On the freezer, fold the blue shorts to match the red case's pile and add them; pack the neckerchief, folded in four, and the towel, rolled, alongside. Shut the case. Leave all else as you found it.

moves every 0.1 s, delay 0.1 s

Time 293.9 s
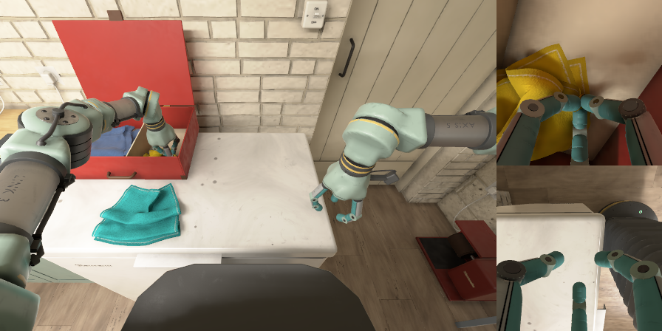C547 R549614320500600499450499414043t500471647i525515647m475515647e616544300 L423642393500599510556491582002t500511643i507497642m492496643e413560320 E500548

L500493516511500500500
L499495518512500500500
L499496519513500500500
L499497519513500500500
L500497520514500500500
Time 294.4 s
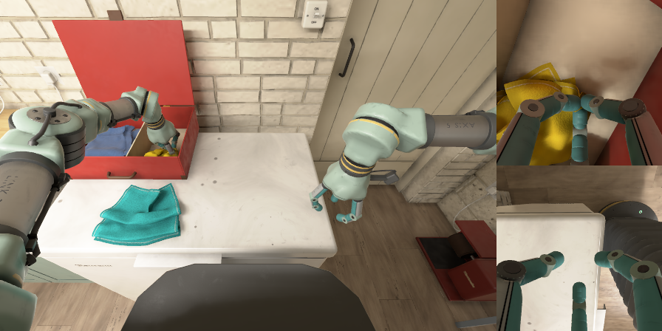C547 R549614320500600499450499414043t500471647i525515647m475515647e616544300 L423641400500597525556479580002t500511643i507497642m492497643e411559320 E500548

L500498520514500500500
L500499519513500500500
L499499518512500500500
L500499515510500500500
L500498511508500500500
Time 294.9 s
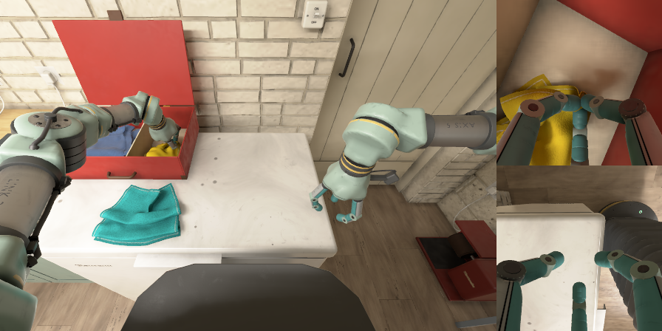C547 R549614320500600499450499414043t500471647i525515647m475515647e616544300 L422640410500591542556465575002t500511643i507497642m492497643e411562319 E500548

L500498506
L500498502503500500500
L500498499
hold
hold
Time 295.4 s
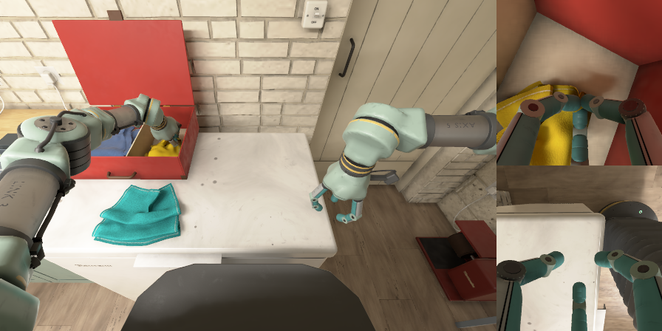C547 R549614320500600499450499414043t500471647i525515647m475515647e616544300 L422640414500588548556460573002t500511643i507497642m492497643e412564319 E500548

hold
hold
L500498497
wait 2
L499490494499500500500
L498481492499499500500
L497468488498498499500
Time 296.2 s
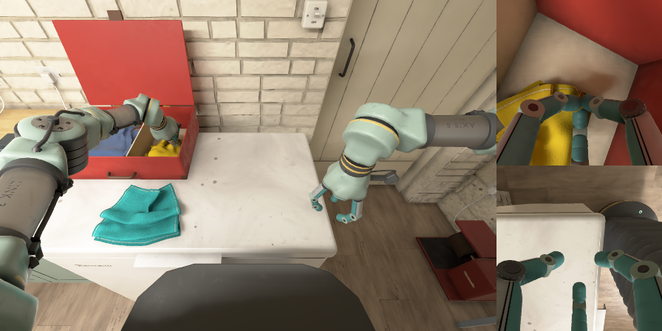C547 R549614320500600499450499414043t500471647i525515647m475515647e616544300 L422639413500588548556460573002t500511643i507497642m492497643e411563319 E500548

L498458486497498499500e487466498
L498450484496497498500
L499445483496496498500
L500443482497495497500
L500442482498495497500
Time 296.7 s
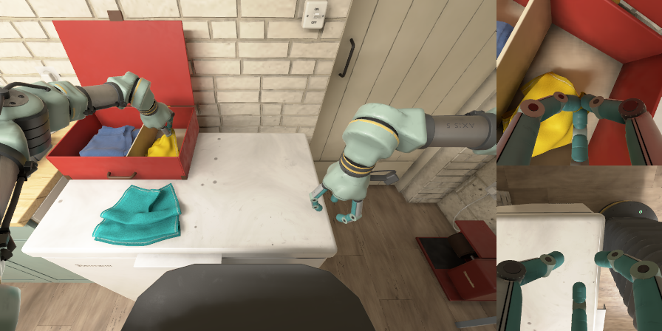C547 R549614320500600499450499414043t500471647i525515647m475515647e616544300 L421622408500590544552462577002t500511643i507497642m492497643e404549317 E500548

L501442482499494497500
L501442483499494497500
L502441483499494497500
L502441483499494497500
L503442483499494497500
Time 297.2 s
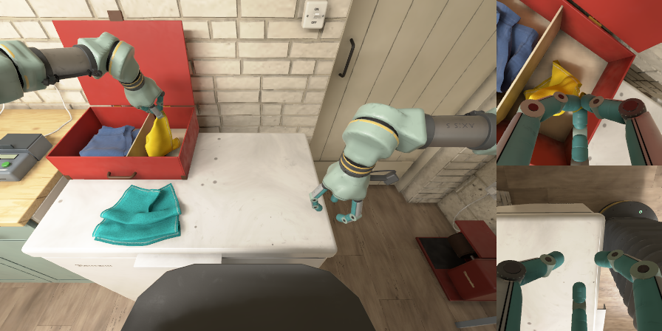C547 R549614320500600499450499414043t500471647i525515647m475515647e616544300 L422598401500590543544461581002t500511643i507497642m492497643e397533311 E500548

L503442483499494498500
L503443483499493497500
L503443482500493497500
L504441481501492495500
L507439480502492494500
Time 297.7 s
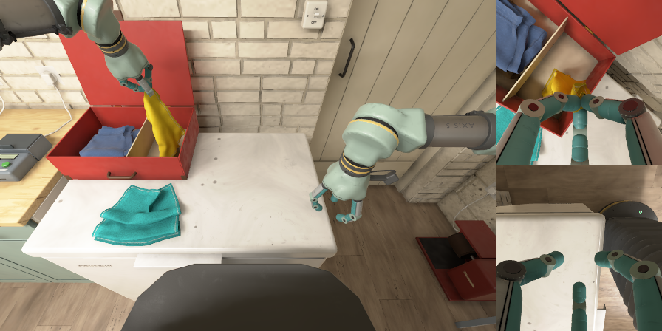C547 R549614320500600499450499414043t500471647i525515647m475515647e616544300 L423575395500590543534460585002t500511643i507498642m492497643e395519305 E500548

L510435480502491492500
L513433480502491492500
L515432479502490492500e509468485
L518434479502490492500e512468486
L520440478502490492500
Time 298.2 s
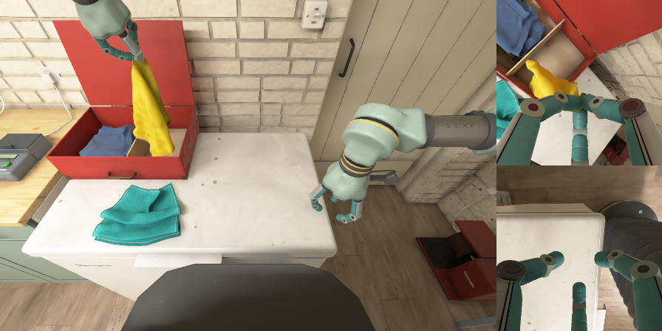C547 R549614320500600499450499414043t500471647i525515647m475515647e616544300 L428548387504589546518454587002t500511643i507498642m492497643e394506298 E500548

L523447477502491492500
L524458476502491492500
L526469476502491492500
L528481475500490490500
L532490474498489489500
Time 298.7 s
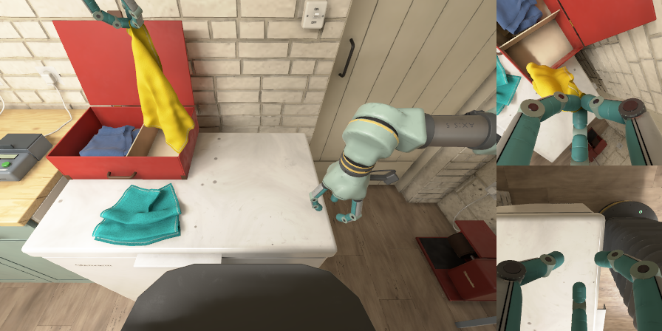C547 R549614320500600499450499414043t500471647i525515647m475515647e616544300 L437530379508587549501451587002t500511643i507498642m492497643e397496291 E500548

L538496473495489487500
L544498472494489487500
L550499470494489486500
L554499469494489486500
L556498469494489486500
